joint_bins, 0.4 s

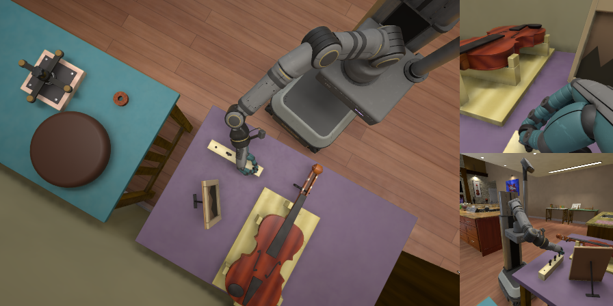R joints 38 58 25 70 43 53 -49, 600 -37 67, -15 69 -71, 98 21 0, 1, tips 13 33 104, 18 45 105, 8 47 105. Torso joints 425. Base. Camera 679 -84 1108, -6 -5 -100, -67 74 0

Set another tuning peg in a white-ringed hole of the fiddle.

121 98 127 142 124 123 146 0 128 128 128 128 128 128 128 128 128 128 128 128 128
